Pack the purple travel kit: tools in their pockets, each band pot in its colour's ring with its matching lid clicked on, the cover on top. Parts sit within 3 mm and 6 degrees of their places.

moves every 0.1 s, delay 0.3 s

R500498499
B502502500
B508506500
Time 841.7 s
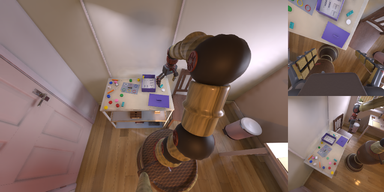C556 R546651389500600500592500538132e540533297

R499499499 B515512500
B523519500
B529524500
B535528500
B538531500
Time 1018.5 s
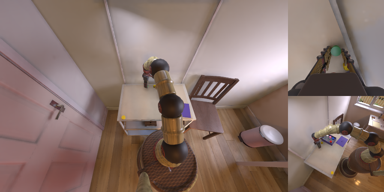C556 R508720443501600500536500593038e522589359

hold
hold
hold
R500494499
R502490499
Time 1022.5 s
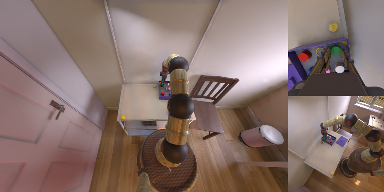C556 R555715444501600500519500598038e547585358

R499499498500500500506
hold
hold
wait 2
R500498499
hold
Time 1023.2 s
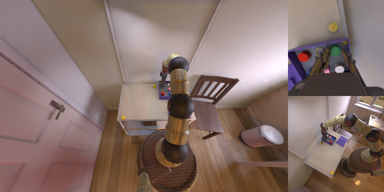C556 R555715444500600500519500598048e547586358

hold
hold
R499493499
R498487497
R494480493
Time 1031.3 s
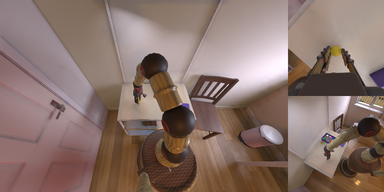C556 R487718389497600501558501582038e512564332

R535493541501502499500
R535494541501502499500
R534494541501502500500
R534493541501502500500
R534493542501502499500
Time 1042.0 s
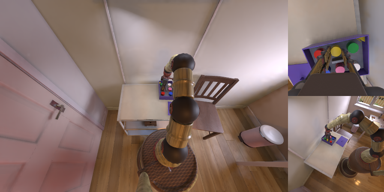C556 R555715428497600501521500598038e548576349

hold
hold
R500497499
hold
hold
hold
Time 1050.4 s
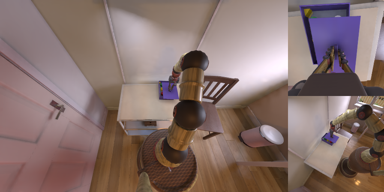C556 R573706417500600501600500496012e556567340

hold
R496498504
R492498510
R488499517
R485500520
R486500517
R490499512
R495499506
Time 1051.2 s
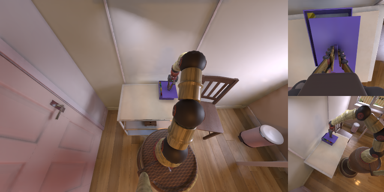C556 R570706422500600500600500496012e554569343

R497500502
R499501500
R499501499
R499502499
R499504499
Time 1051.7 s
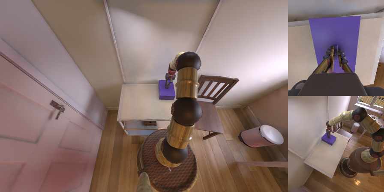C556 R566708428500600500600500496012e552572346

R500505498
R500507497
R500509497
R499511496
R499511496
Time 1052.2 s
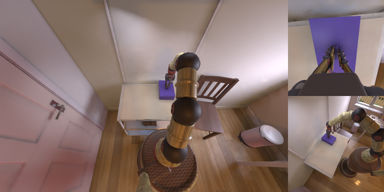C556 R566709428500600501600500496012e552573348

R499512496
R499513496
hold
hold
R499509496
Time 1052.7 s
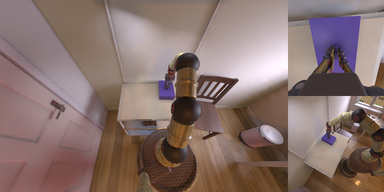C556 R566710429500600500600500496012e553574350

R499506497
R499502498
R500499498
R500498499
hold
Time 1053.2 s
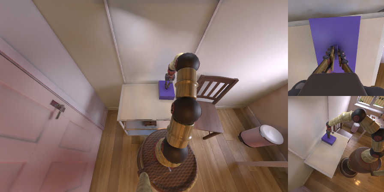C556 R566710429500600500600500496012e552574349

hold
R499498498500500500510
R499498498500500500509
hold
hold
hold
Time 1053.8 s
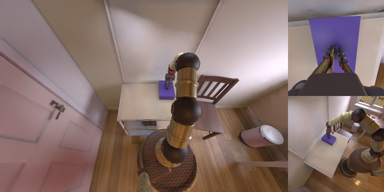C556 R566710428500600501600500496012e552574348

hold
R500499499
hold
hold
hold
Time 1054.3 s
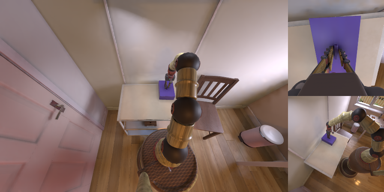C556 R565710428500600501600500496021e552574347

R499494499500500500540
R500489499500500500540
R500481499500500500540
R500475498500500500540
R499468499500500500540
R499465499500500500540
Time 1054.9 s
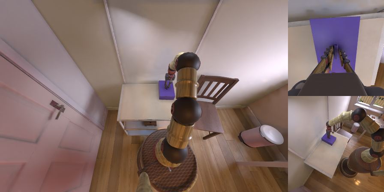C556 R565708428500600500600500496021e552573347

R499464499500500500540
R500466499500500500540
R500470499500500500540
R500474499500500500540
R499479499500500500540
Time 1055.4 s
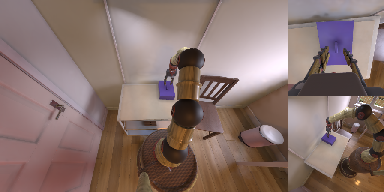C556 R565693428500600501600500496057e551565341

R499484499500500500540
R499491498499500500539
R500495498
hold
hold
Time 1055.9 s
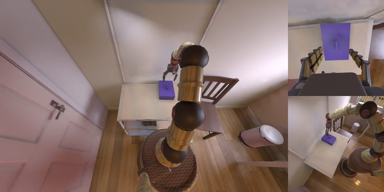C556 R565681428500600501600501496102e551559337

hold
hold
hold
hold
hold
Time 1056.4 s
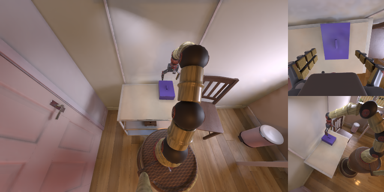C556 R566680428499600500600501496132e551559337

hold
hold
hold
hold
hold
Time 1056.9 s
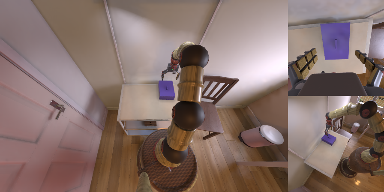C556 R566680428500600500600500496132e551559337

hold
hold
hold
hold
hold
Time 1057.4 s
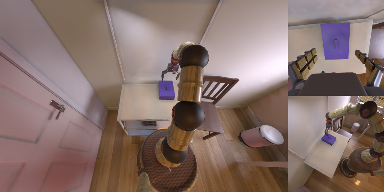C556 R566680428500600500600500496132e551559337

done
